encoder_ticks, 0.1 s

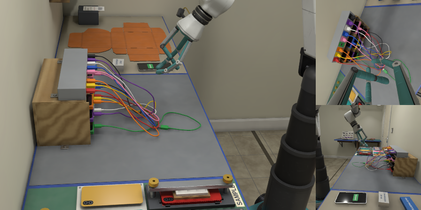R joints 100 56 -104 132 -125 91 106, 480 -252 1055, 51 -28 -81, -71 40 -58, 46, tips 0 53 154, 15 8 199, -15 9 200. Torso joints 459. Base. Camera 1068 762 1596, -44 -74 -50, -87 48 5
3184,2687,862,3545,627,3087,3253,46,0,53,154,15,8,199,-15,9,200,459,0,0,2048

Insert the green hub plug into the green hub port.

3110,2573,856,3569,600,3166,3432,46,0,53,154,15,8,199,-15,9,199,459,0,0,2048
